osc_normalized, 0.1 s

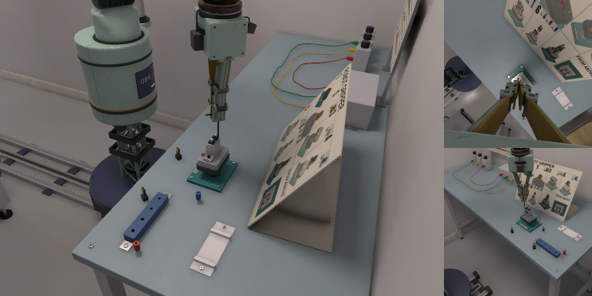R 633 -381 184, -1 0 -100, 69 -73 0, 3. Camera 928 -1038 629, -31 73 -61, 91 41 2

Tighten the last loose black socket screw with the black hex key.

[0.000, 0.000, 0.000, 0.001, 0.000, 0.236, 1.00]
